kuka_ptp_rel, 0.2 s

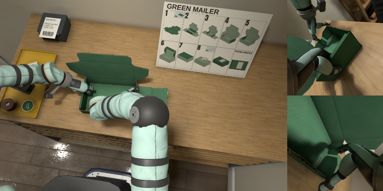R joints 117 22 -128 99 98 -82 125, 492 -115 60, -10 -49 -86, 99 -13 -4, 81, tips 13 -22 96, 18 95 100, -1 97 100. L joints 108 41 -134 84 5 29 61, 530 103 36, 14 0 -99, 1 100 0, 6, tips 12 -31 104, 17 -50 105, 3 -49 104. Torso joints 258. Base. Camera 214 -200 950, 34 5 -94, 14 -99 0

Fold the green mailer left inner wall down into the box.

R: PTP_REL {A1 0.12, A2 -1.95, A3 -1.73, A4 1.40, A5 -3.50, A6 -0.83, A7 6.78}
R: SET_thumb({thumb_x 0.5, thumb_y 3.7, thumb_z 1.8})
R: SET_index({index_x 0.0, index_y -1.6, index_z 0.4})
R: SET_middle({middle_x 0.1, middle_y -1.1, middle_z -0.3})
L: PTP_REL {A1 -0.02, A2 -0.06, A3 -0.01, A4 -0.13, A5 -0.02, A6 0.10, A7 0.00}
L: GRIP(0.0)
